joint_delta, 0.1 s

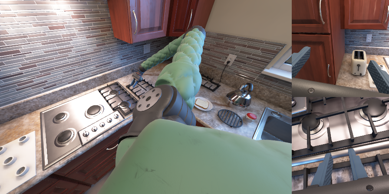R joints 50 107 -91 92 -22 53 -111, 424 -816 103, 39 57 -72, 82 -57 1, 30. L joints -8 56 52 128 -88 56 -21, 561 571 579, 91 -40 -7, -41 -88 -26, 110. Torso joints 855. Base. Head -74 44. Camera 77 -81 703, 19 -70 -69, -96 -27 0

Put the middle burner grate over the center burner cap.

R510515465467525539452500 L500500500499500500500500 B500500500
